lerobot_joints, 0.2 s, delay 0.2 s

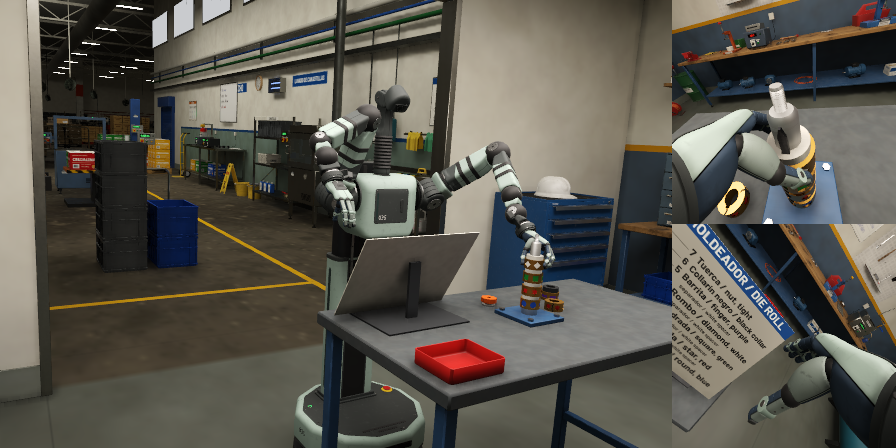R joints 161 -16 -66 129 -59 -17 -21, 385 -350 295, 0 0 -100, 100 0 0, 81, tips 13 -10 103, 18 89 104, 3 90 105, -11 90 102. L joints 139 34 18 108 12 16 17, 602 224 176, 31 -52 -79, -86 -51 0, 53, tips 12 -3 105, 19 -68 105, 5 -69 105, -8 -36 47. Torso joints 678. Base. Camera 1774 -1181 546, -85 50 -16, 49 87 5
{"right_j1.pos": 161.1, "right_j2.pos": -16.1, "right_j3.pos": -66.2, "right_j4.pos": 129.2, "right_j5.pos": -59.3, "right_j6.pos": -17.2, "right_j7.pos": -20.8, "right_grip.pos": 100, "right_thumb_x.pos": 12.5, "right_thumb_y.pos": -10.3, "right_thumb_z.pos": 103.3, "right_index_x.pos": 17.7, "right_index_y.pos": 89.0, "right_index_z.pos": 104.3, "right_middle_x.pos": 3.3, "right_middle_y.pos": 89.6, "right_middle_z.pos": 105.3, "right_ring_x.pos": -10.5, "right_ring_y.pos": 89.9, "right_ring_z.pos": 102.2, "left_j1.pos": 139.2, "left_j2.pos": 34.0, "left_j3.pos": 17.9, "left_j4.pos": 108.4, "left_j5.pos": 12.5, "left_j6.pos": 15.7, "left_j7.pos": 16.5, "left_grip.pos": 65, "left_thumb_x.pos": 11.9, "left_thumb_y.pos": -2.9, "left_thumb_z.pos": 105.2, "left_index_x.pos": 19.4, "left_index_y.pos": -67.6, "left_index_z.pos": 105.2, "left_middle_x.pos": 5.1, "left_middle_y.pos": -68.6, "left_middle_z.pos": 105.1, "left_ring_x.pos": -8.1, "left_ring_y.pos": -35.6, "left_ring_z.pos": 46.7, "t1.pos": 678.0, "forward.pos": 0.0, "left.pos": 0.0, "turn_left.pos": 0.0}

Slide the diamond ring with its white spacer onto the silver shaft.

{"right_j1.pos": 161.0, "right_j2.pos": -16.1, "right_j3.pos": -66.2, "right_j4.pos": 129.1, "right_j5.pos": -59.3, "right_j6.pos": -17.2, "right_j7.pos": -20.8, "right_grip.pos": 100, "right_thumb_x.pos": 12.5, "right_thumb_y.pos": -10.3, "right_thumb_z.pos": 103.3, "right_index_x.pos": 17.8, "right_index_y.pos": 89.0, "right_index_z.pos": 104.3, "right_middle_x.pos": 3.3, "right_middle_y.pos": 89.6, "right_middle_z.pos": 105.3, "right_ring_x.pos": -10.6, "right_ring_y.pos": 89.9, "right_ring_z.pos": 102.2, "left_j1.pos": 139.3, "left_j2.pos": 33.9, "left_j3.pos": 18.0, "left_j4.pos": 108.5, "left_j5.pos": 12.7, "left_j6.pos": 15.6, "left_j7.pos": 16.8, "left_grip.pos": 67, "left_thumb_x.pos": 11.8, "left_thumb_y.pos": -1.9, "left_thumb_z.pos": 105.1, "left_index_x.pos": 19.4, "left_index_y.pos": -68.7, "left_index_z.pos": 105.2, "left_middle_x.pos": 5.1, "left_middle_y.pos": -69.6, "left_middle_z.pos": 105.1, "left_ring_x.pos": -8.1, "left_ring_y.pos": -35.2, "left_ring_z.pos": 47.0, "t1.pos": 678.0, "forward.pos": -0.2, "left.pos": 0.1, "turn_left.pos": 0.0}
